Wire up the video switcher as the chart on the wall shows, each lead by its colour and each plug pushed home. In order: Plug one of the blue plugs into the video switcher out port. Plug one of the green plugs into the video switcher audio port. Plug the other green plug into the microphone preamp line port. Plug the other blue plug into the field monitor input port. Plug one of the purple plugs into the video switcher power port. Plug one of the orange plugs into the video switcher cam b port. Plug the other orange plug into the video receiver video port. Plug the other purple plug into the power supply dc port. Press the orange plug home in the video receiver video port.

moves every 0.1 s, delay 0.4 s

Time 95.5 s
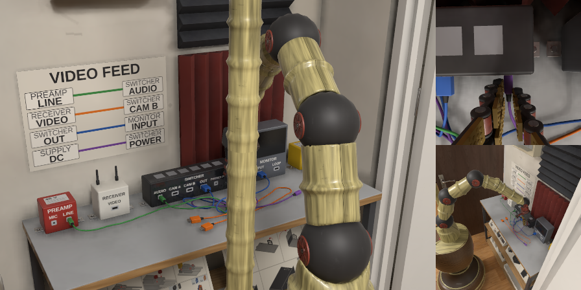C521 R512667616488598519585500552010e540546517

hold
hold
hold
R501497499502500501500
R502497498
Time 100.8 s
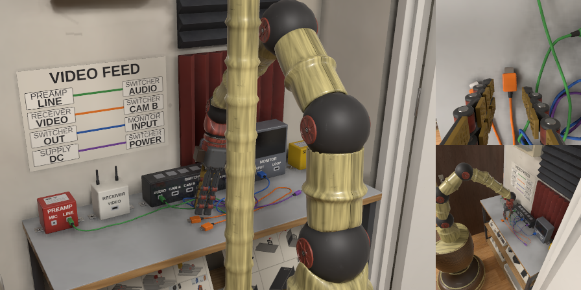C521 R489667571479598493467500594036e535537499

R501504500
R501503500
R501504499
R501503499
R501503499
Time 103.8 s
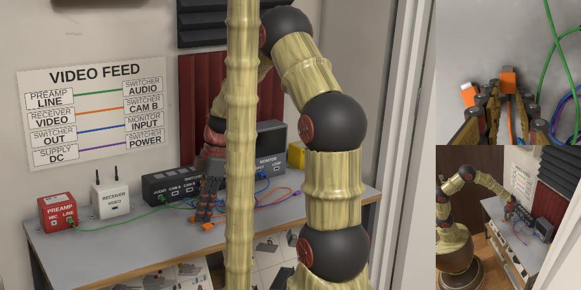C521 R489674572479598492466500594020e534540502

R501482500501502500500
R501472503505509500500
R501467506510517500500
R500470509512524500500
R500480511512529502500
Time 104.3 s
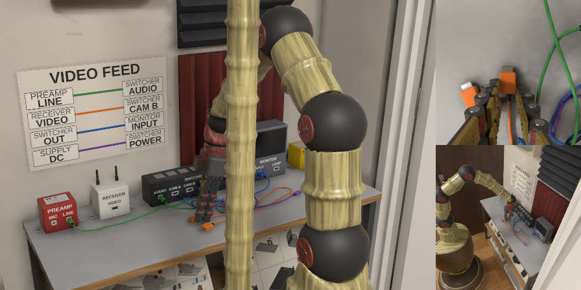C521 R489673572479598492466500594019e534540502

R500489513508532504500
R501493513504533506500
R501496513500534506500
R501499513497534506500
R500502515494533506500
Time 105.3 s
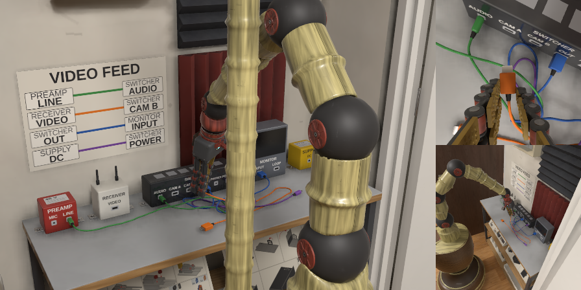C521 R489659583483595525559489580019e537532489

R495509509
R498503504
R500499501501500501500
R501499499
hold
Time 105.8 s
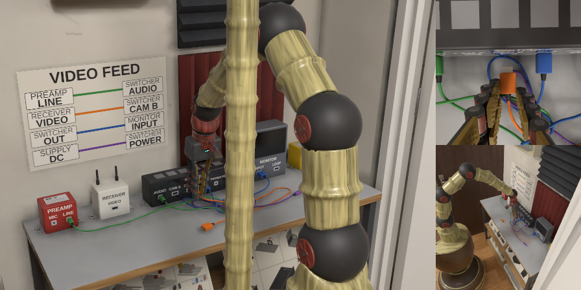C521 R485667593489598519586499551019e530539503

hold
hold
R501498501
R500498502501499501500
R500498503
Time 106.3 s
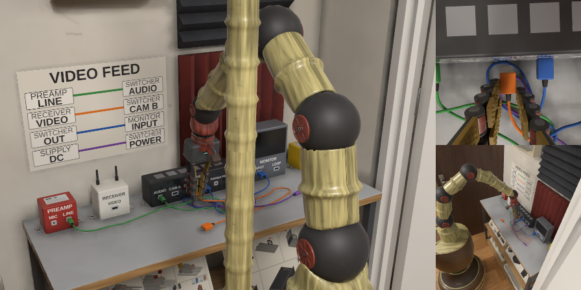C521 R485668595489597520586500551019e530540504

R499498503500500501500
R498498504
R498498504
R498499504
R497499505
R497499507
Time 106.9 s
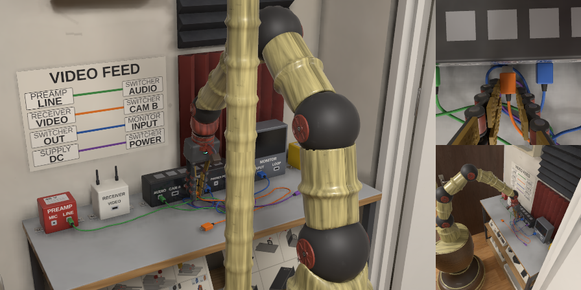C521 R484668596488597520586500551019e530541505

R496499508
R495499508
R495499508
R495499509
R494499511
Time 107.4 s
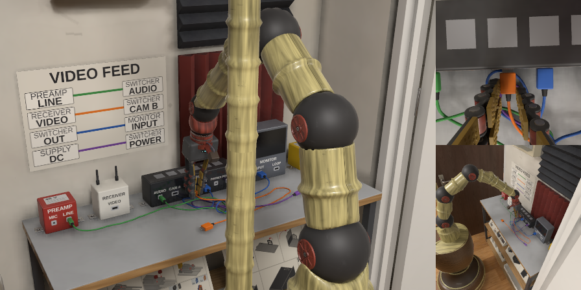C521 R483668598488597519586500551019e529542507

R500499500500500500500
R500499500502500501500
hold
hold
hold
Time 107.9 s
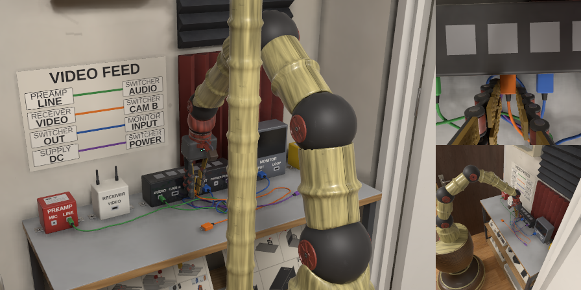C521 R483668599489598517586500552019e528543509

hold
R500498500502501501500
R501498499
R501498499
hold
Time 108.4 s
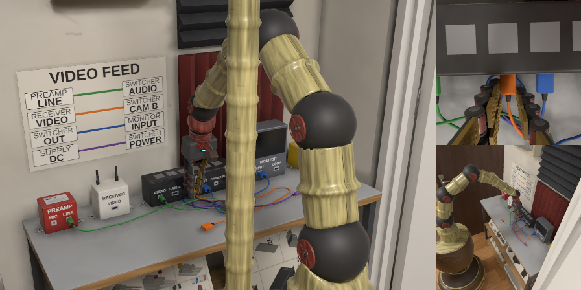C521 R483668599489598518586500552019e528542507

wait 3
R501497499
hold
hold
R501497499500500501514
hold
hold
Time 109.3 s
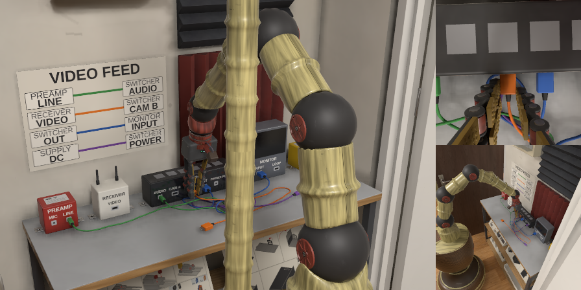C521 R483668598488597520586500551019e529542507

R501497498501500500500
hold
hold
hold
hold
R503495497
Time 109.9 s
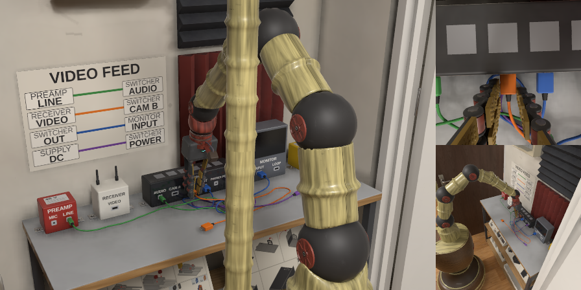C521 R483668598488597520586500551024e529541506

R506489493500498500500
R509483485501492499500
R512480477504482499500
R512482474507474498503
R512487475511470497500
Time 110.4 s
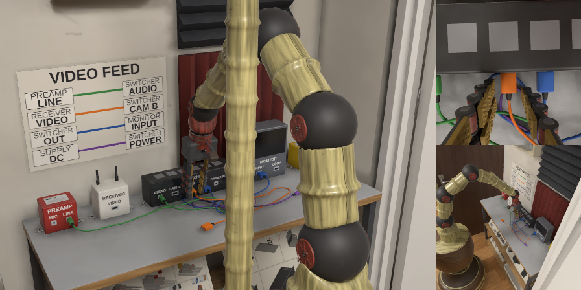C521 R483667598488597520586500551033e529541506

R510492478512469496500
R509495479510468494500
R508496480506468492500
R508498480500468491500
R508499480495469492500
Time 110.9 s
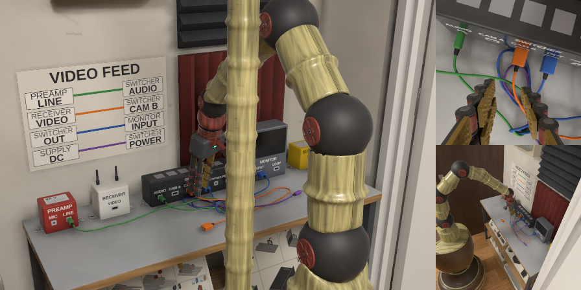C521 R488659587483595526562490577033e536533492

R508499481490469493500
R508500481488469494500
R507501482486470496500
R507503481487470499500
R507506482490470501500
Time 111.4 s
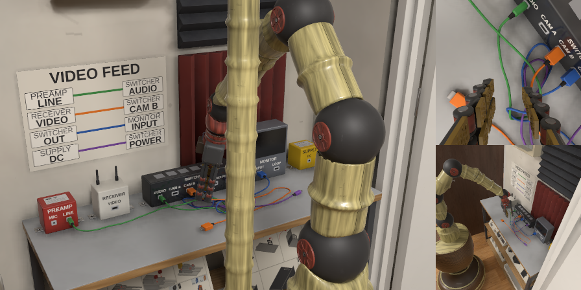C521 R492659576481596522507479598036e540530484

R506509483494474502500
R505513487497481503500
R504513492498488502500
R503509497
R501503499500499500500
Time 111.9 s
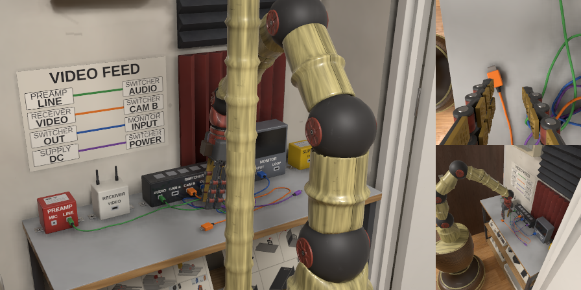C521 R495661566483598491451499587036e539533492

hold
hold
hold
hold
hold
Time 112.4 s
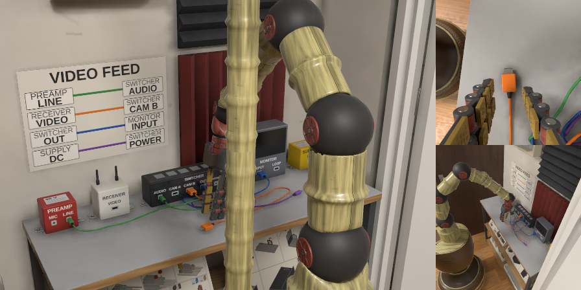C521 R496667563483597485435500576036e538535496

R501499500
R501501500
R501502500
R501503500500499500500
R501503500
R501503500
R501503500501500501500
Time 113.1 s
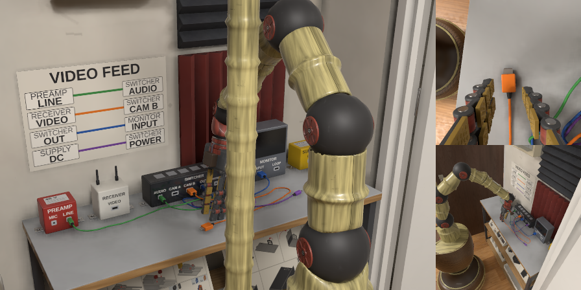C521 R496667563483597485435500576036e538535496

R501503499
R501503499
R501503499
R501504499
R501503499
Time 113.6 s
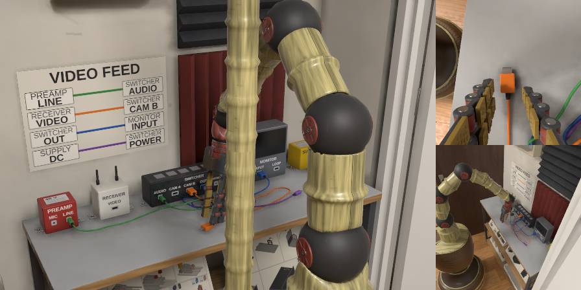C521 R496670563483597485434500575036e537536498

R501503499
R501502500
R501502500
R501502500
R501502499
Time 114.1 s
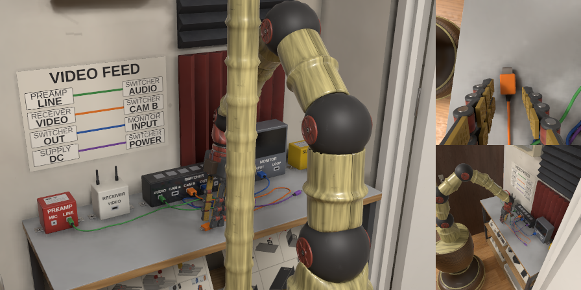C521 R496672563483597486434500575036e537537499

R501502499
R501498499
hold
hold
hold
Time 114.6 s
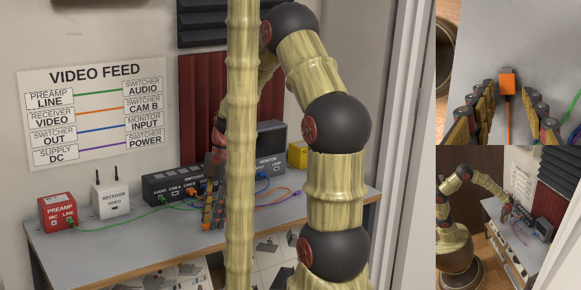C521 R496674563483597486434499575036e537538500

hold
hold
hold
hold
hold
R501499499500500500463
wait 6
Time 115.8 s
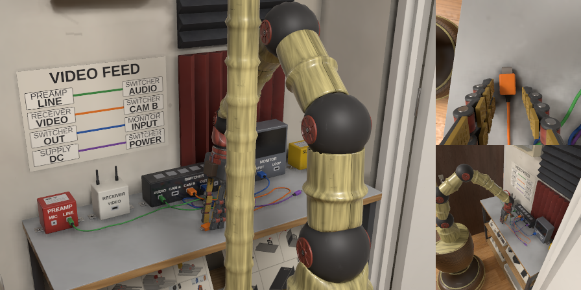C521 R496674563483597486434500575036e537538499

hold
hold
hold
hold
hold
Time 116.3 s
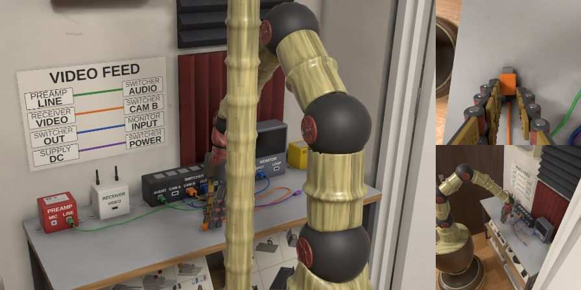C521 R496674563483597485434500575020e537538500

hold
hold
R501493499
R500485499
R494476499503506499500
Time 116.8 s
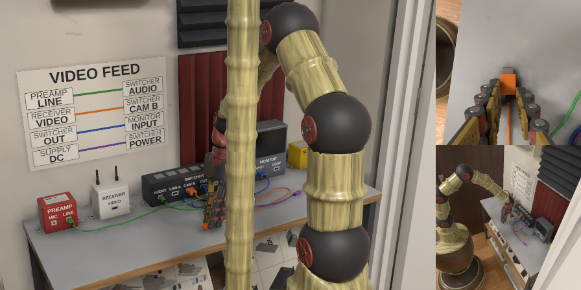C521 R496674563483597485434500575019e537538500

R485469498508515499500
R477471497514522501500
R474479497519525504500
R473488498520525508500
R474492498518524511500
R473495497514524513500
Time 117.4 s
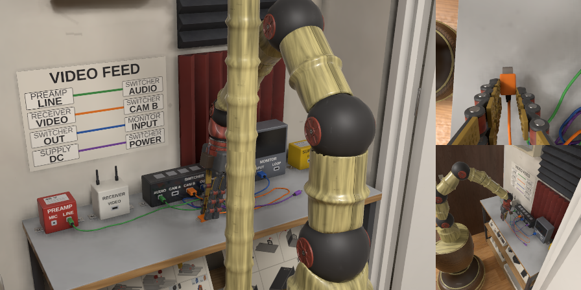C521 R493666563483598493443496582019e538534492

R469496496507525515500
R466498495500526517500
R463499495494528517500
R462499494489529516500
R462499493484529512500
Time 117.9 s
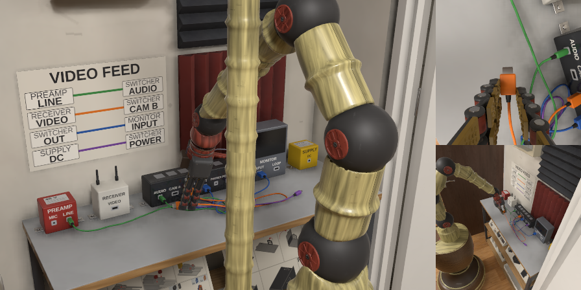C521 R478659562475591533487463592019e540528473

R463500493480529507500
R463502496479529501500
R464505499481528496500
R465509503486526496500
R468512506492523497500
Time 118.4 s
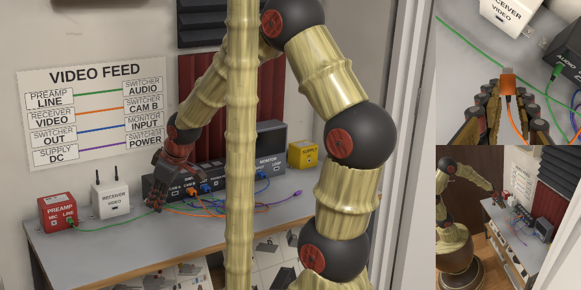C521 R458659560470588537544479587019e533531475

R476514509497516499500
R485513510500508501500
R494509507501503502500
R499503504
R500499501
